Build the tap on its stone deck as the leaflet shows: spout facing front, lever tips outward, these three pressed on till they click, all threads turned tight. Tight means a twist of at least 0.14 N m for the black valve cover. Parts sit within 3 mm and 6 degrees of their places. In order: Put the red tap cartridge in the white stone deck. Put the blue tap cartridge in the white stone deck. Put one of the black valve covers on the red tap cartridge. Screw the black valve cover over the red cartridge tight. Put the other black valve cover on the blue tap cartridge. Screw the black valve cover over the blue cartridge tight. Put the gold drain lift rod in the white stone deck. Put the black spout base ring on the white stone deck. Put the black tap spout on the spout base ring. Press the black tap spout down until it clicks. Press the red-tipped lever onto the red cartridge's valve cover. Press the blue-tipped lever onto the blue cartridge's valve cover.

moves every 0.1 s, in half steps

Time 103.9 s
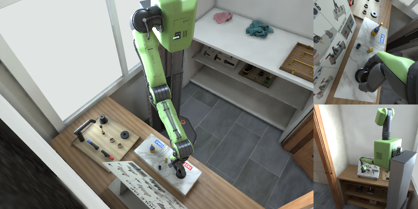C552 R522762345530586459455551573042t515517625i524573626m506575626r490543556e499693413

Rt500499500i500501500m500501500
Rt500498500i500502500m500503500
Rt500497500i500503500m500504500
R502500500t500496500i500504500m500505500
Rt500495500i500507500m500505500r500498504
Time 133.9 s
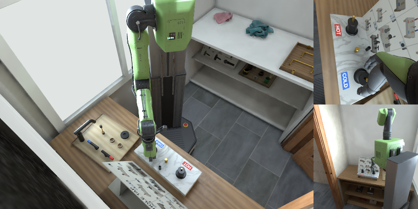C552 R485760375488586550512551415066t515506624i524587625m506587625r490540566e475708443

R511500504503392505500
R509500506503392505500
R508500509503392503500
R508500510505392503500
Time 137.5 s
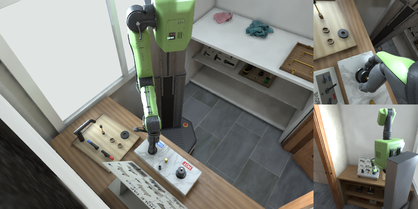C552 R485761378496586449507551586042t515519624i524574625m506576625r490541560e479710450

R501498496498516500500
R505498497496544501500t501513498i499492499m500491498r500501498
R510498498494572501500
R509498496493592504500m500490498r500501498
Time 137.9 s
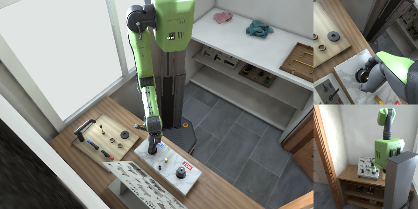C552 R486761378479585451532553579042t515519624i524574625m506576625r490542558e481710449

R509500492493602504500
R508500490492606502500
R506500489492608502500
R501500487492608500500t499516497m500492498
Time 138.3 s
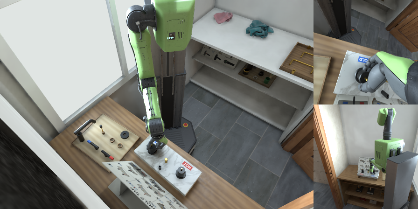C552 R487761377449583478577556531043t516517625i524573625m506575625r490543556e482709446

R499498488492608500500
R498498488494608499500
R495498487494608499500
R491498488495608497500
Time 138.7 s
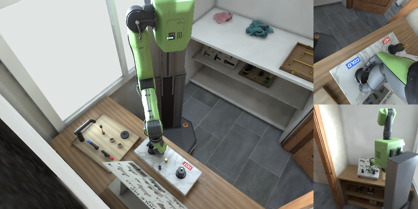C552 R487762377447583515578555470043t514516624i524573625m506574625r490543556e480708444

R490498490495608497500t502517497i499495499
R488498490497610497500
R486498493499608496500
R487498495499608496500
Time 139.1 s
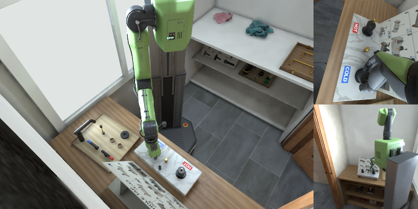C552 R486762376481586548524551418041t513517624i523572625m506574625r490543556e476708444

R485498497499608496500
R485498499501608496500
R488498501503608495500
R489500504503610497500
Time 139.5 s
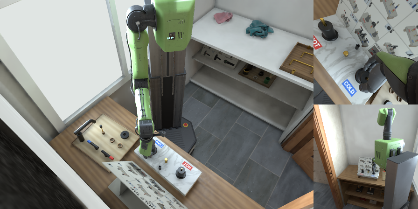C552 R485761376525586545458552425041t514517624i524572625m506574625r490543556e472709446

R491500506503608497500
R493500508505608497500
R496500509506608499500
R500500508506608499500
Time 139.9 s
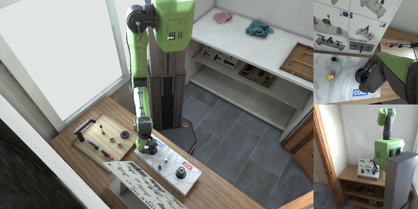C552 R484762377552584513418554480042t514517624i524572625m506574625r490543556e470710449

R502500510504606499500
R504500509504606499500t504517497
R508500509504606501500
R510500508502606502500
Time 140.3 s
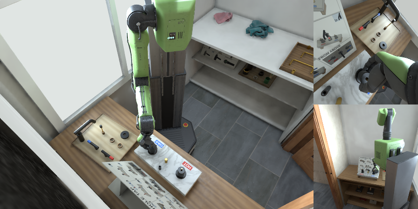C552 R484761377546585474429553547041t515518624i523572625m506575625r490543556e473710451

R512500508500598502500
R511500506500582502500
R511500504500556502500
R506500501500526500500t502514497m500490497
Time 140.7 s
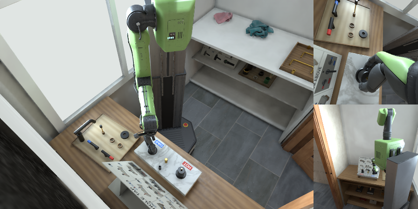C552 R485761377521586453468551580040t516519624i524573625m506576625r490543556e476710451

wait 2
Rt501510498i500495499m500492498
Rt500503500i500498500m500497500
Rt500499500i500501500m500501500
Rt500498500i500502500m500502500
Rt500497500i499503500m500504500
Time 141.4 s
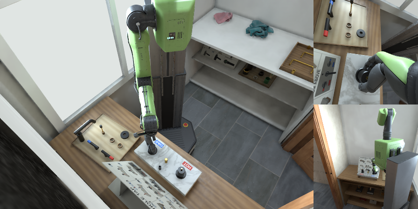C552 R485761377520586453470551580044t516518624i524575625m506577625r490543556e477710451

R502502502t500496500i499504500m500505500
R502502502t500495500i500507500m500505500r500498504
Rm500502500r500499505
Rt499498500i500503500r500499505
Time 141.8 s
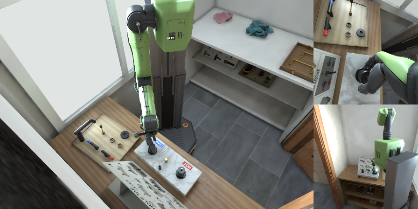C552 R485761377520586452470552580054t516513624i524580625m506582625r490541560e477710451

Ri500502500r500499505
R500500500500496500500t499496500i500503500m500503500r500499505
R498496498500472498500t500494500i500505500m500507500
R495492497500442498500m500507500
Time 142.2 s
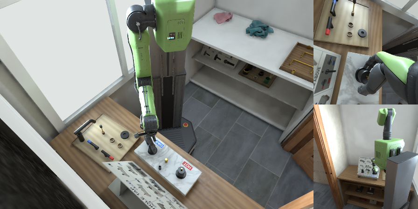C552 R485761377525585454463552577061t515509624i524585625m506585625r490540566e476710451

R493492495500418498500m500504500
R492496493500402498500i500501500m501500500
R494500491498396498500m500499500
R496502491498394498500
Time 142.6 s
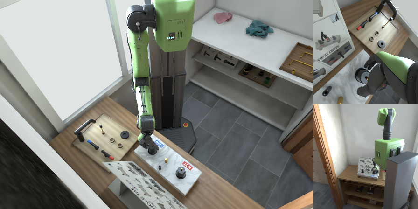C552 R485760377550584481423553536067t515506624i524587625m507588625r490540566e472710451

R498500490496394499500
R502498489496394499500
R504500489496392501500
R504500491497392503500
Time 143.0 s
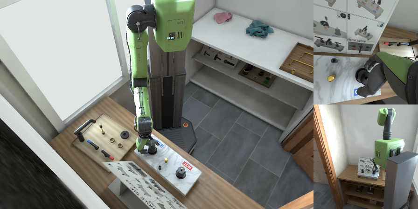C552 R485760376549584522422554468067t515506624i524587625m506588625r490540566e471709448

R507500492497394503500
R509498494498394502500
R511498496499392504500
R512500499499392504500
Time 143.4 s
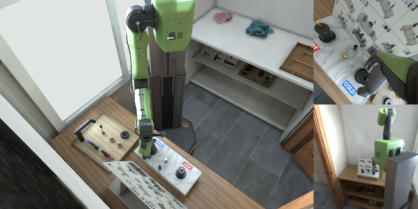C552 R485760376517586549470552420067t515506624i524587625m506588625r490540566e472708445

R513500501499392504500
R513500501501392504500
R511500504501392506500
R511500506501392506500
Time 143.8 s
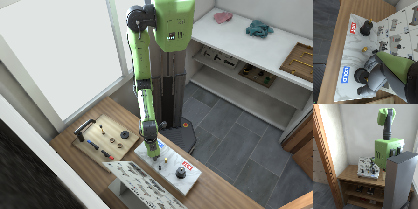C552 R486760376473585545536552423067t515506624i524587625m506588625r490540566e477708443

R510500508503392505500
R508500510505392505500
R506500511505392503500
R502500510505392503500
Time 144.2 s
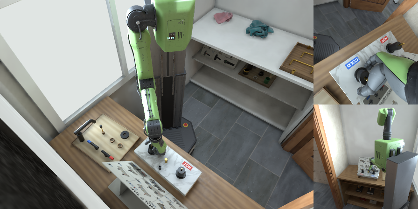C552 R486760376445583511579555475067t515506624i524587625m506588625r490540566e481708445

R500502510507392503500
R496500511506392501500
R494500509506392501500
R493500508506392499500t500505500i500495500m500496500
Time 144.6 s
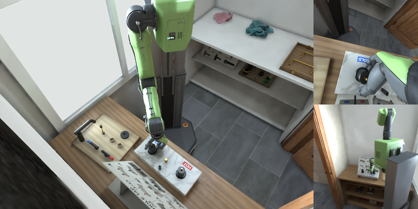C552 R486760377453583471571556543067t515506624i524587625m506588625r490540566e482709447

R491500506506394499500t500506500m500495500
R488500502503398497500i500495500m500495500
R490504502503410497500i500499500m500499500
R492508502502428498500t500507500i500497500m500497500r500500499
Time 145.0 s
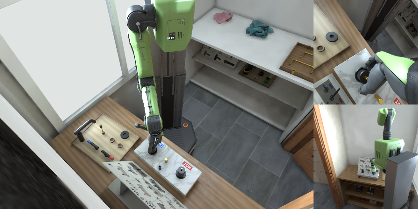C552 R486761377486585449522553582056t515512624i524582625m506583625r490540566e480710450

R496506499502458500500t500504500i500495500m500495500r500499500
R498502498t500504500i500495500r500500501
Rt500503500i500495500m500495500r500500501
Rt500504500i500495500m500495500
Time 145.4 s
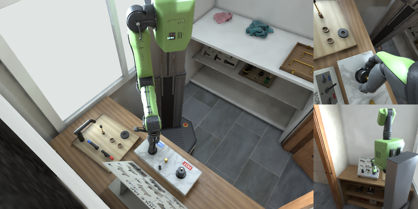C552 R486762377496586448507552585045t515517624i524577625m506577625r490540566e479710450

Ri500499500m500495500
Rt500501500i500499500m500499500
Rt500507499i500496499m500496498r500500498
Rt501514498i499493499m500494498r500500497
Rt501515498i499492499m500492498r500500497
Rt501515497i499492499m500491498r500500497
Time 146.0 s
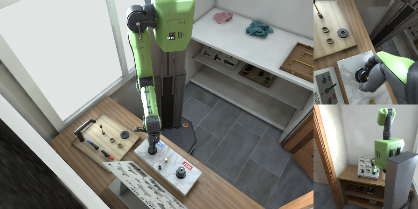C552 R486762377496586449507552585042t515519624i524575625m506576625r490540564e479710450

Rm500490498r500500497
Rr500500497
Rr500500497
hold
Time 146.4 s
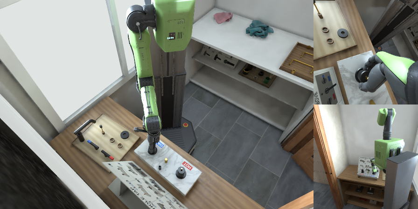C552 R486762377496586449507551586041t516519624i524575625m506576625r490540560e479710450

R500500500498504500500r500501497
R504500499496528501500
R506500499497558503500
R509500496495582503500r500501499
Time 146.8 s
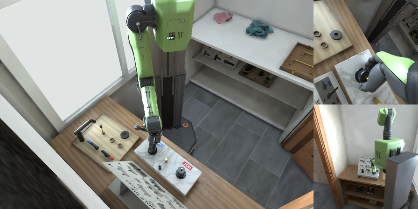C552 R486762378484585450525552582041t516519624i524574625m506576625r490541557e480710450

R509500494493598504500
R509500492492606502500
R506500491492608502500
R504500489492608502500
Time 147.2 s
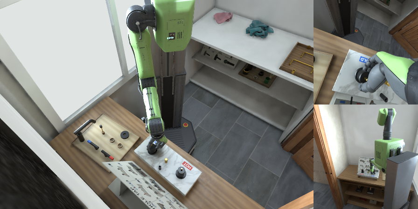C552 R487762377451583474574555539043t517517624i524573625m507575625r490542556e482709447

R502500489492608500500t498517497i499494499m499493498r500501499
R499500488492608500500
R495498487494608499500
R493498487496608499500t501519497i500497500m500495499
